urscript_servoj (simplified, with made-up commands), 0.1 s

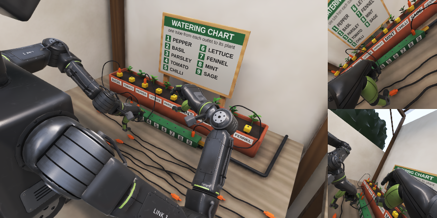R joints 27 33 -6 104 104 -62 -37, 490 -132 253, 19 75 -64, 39 54 75, 23, tips 15 20 124, 15 73 125, 6 44 74, -10 40 66, -21 39 59. L joints 85 24 -112 116 28 -79 107, 468 36 64, 17 -1 -99, -99 3 -17, 31, tips 16 -14 113, 16 -77 110, 6 -43 74, -10 -40 66, -21 -39 60. Torso joints 414. Base. Camera -97 -470 664, 70 45 -56, 58 -81 8
right: servoj([0.4746, 0.5799, -0.1032, 1.8089, 1.8085, -1.0843, -0.6371])
right: rq_move(194)
right: set_thumb([0.015, 0.020, 0.124])
right: set_index([0.015, 0.073, 0.125])
right: set_middle([0.006, 0.044, 0.074])
right: set_ring([-0.010, 0.040, 0.066])
right: set_little([-0.021, 0.039, 0.059])
left: servoj([1.4916, 0.4186, -1.9532, 2.0207, 0.4809, -1.3838, 1.8620])
left: rq_move(173)
left: set_thumb([0.016, -0.014, 0.113])
left: set_index([0.016, -0.077, 0.110])
left: set_middle([0.006, -0.043, 0.074])
left: set_ring([-0.010, -0.040, 0.066])
left: set_little([-0.021, -0.039, 0.060])
set_torso([0.414])
set_base([0.000, 0.000, 0.0000])

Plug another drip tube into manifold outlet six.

right: servoj([0.4746, 0.5797, -0.1036, 1.8079, 1.8084, -1.0845, -0.6376])
right: rq_move(193)
right: set_thumb([0.015, 0.021, 0.124])
right: set_index([0.015, 0.073, 0.126])
left: servoj([1.5382, 0.4403, -1.8915, 2.0529, 0.6765, -1.3841, 1.7861])
left: rq_move(174)
left: set_thumb([0.016, -0.015, 0.110])
left: set_index([0.016, -0.078, 0.112])
left: set_little([-0.022, -0.039, 0.059])
set_base([0.000, 0.000, -0.0001])
